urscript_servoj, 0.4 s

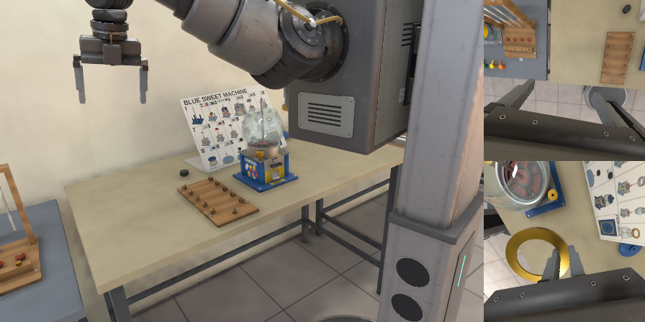R joints 114 36 -116 116 -72 13 -87, 478 -257 239, 0 0 -100, 97 -25 0, 17. L joints 149 55 -128 128 -81 20 -46, 424 401 381, 19 8 -98, -34 -93 -14, 110. Torso joints 741. Base. Camera -277 669 497, 69 -62 -37, -68 -73 -7
servoj([1.9955, 0.6222, -2.0206, 2.0301, -1.2512, 0.2182, -1.5258]) # right
rq_move(216) # right
servoj([2.6065, 0.9559, -2.2412, 2.2351, -1.4172, 0.3554, -0.8027]) # left
rq_move(0) # left
set_torso([0.741])
set_base([0.000, 0.000, 0.0000])

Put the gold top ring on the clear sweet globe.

servoj([2.1378, 0.4419, -1.9894, 1.9441, -1.2384, 0.4141, -1.4986]) # right
rq_move(255) # right
servoj([2.6061, 0.9547, -2.2409, 2.2335, -1.4169, 0.3564, -0.8033]) # left
set_base([0.000, 0.000, 0.0001])
